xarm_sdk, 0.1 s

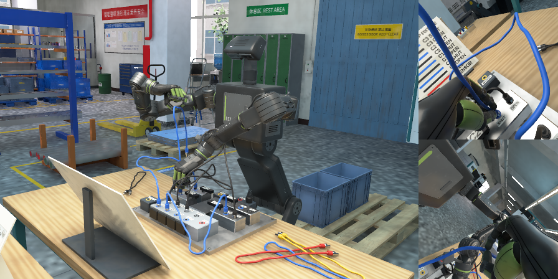R 370 -56 381, -11 60 -79, -46 68 58, 0, tips 18 34 107, 20 50 108, 7 45 63, -10 43 56, -22 42 51. L 442 32 93, 4 -12 -99, -95 30 -8, 0, tips 16 -40 124, 23 -53 126, 6 -48 122, -10 -40 65, -22 -40 58. Base. Camera 1359 1123 612, -68 -70 -23, -72 69 3
right.set_servo_cartesian([370.2, -56.4, 380.9, 143.8, 11.8, -154.5])
right.set_gripper_position(0)
right.move_thumb(17.5, 34.5, 106.7)
right.move_index(19.8, 49.8, 108.2)
right.move_middle(6.5, 44.7, 63.0)
right.move_ring(-10.0, 43.2, 55.9)
right.move_little(-22.0, 41.6, 50.7)
left.set_servo_cartesian([441.5, 32.4, 92.9, -175.5, -5.6, -107.8])
left.set_gripper_position(0)
left.move_thumb(15.7, -40.0, 124.5)
left.move_index(23.5, -53.1, 125.7)
left.move_middle(6.0, -47.8, 122.1)
left.move_ring(-9.6, -40.0, 64.5)
left.move_little(-21.5, -39.7, 58.3)
base.move(0.0, 0.0, 0.0)

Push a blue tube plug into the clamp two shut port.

right.set_servo_cartesian([370.9, -56.6, 380.9, 143.8, 11.7, -154.5])
right.move_thumb(18.4, 41.5, 102.7)
right.move_index(20.9, 41.9, 102.9)
right.move_middle(6.5, 44.4, 63.2)
right.move_ring(-10.2, 43.4, 55.8)
right.move_little(-21.5, 41.2, 50.9)
left.set_servo_cartesian([441.0, 33.6, 86.8, -176.0, -5.5, -107.7])
left.move_thumb(15.2, -40.8, 124.1)
left.move_index(23.2, -53.5, 125.5)
left.move_middle(6.6, -51.4, 124.8)
left.move_ring(-9.7, -40.0, 64.6)
left.move_little(-21.3, -39.7, 57.9)
base.move(0.1, 0.0, 0.0)
